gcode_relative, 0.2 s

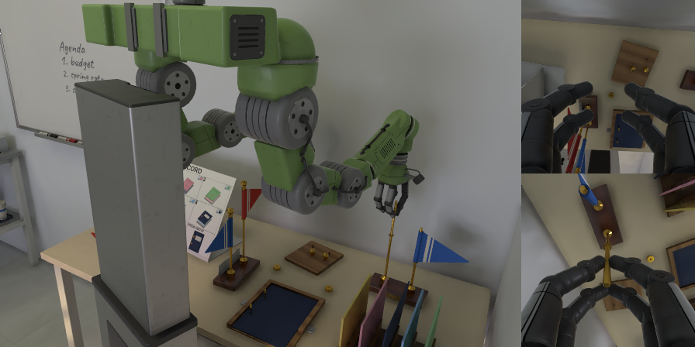R 603 -145 268, 0 -1 -100, -100 4 0, 2, tips 18 -10 147, 18 8 147, -18 6 145, -18 -6 146. L 547 195 334, 0 0 -100, 35 -94 0, 34, tips 18 25 147, 18 -25 146, -18 -25 146, -18 25 146. Base. Camera -428 -737 815, 62 70 -36, 75 -66 2

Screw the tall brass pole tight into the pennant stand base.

T1 G91 G1 X5.6 Y-1.1 Z-0.1 A0.2 B-0.4 C-16.9 S0.0
T2 G91 G1 X0.0 Y0.0 Z0.0 A0.0 B0.0 C0.0 S34.6
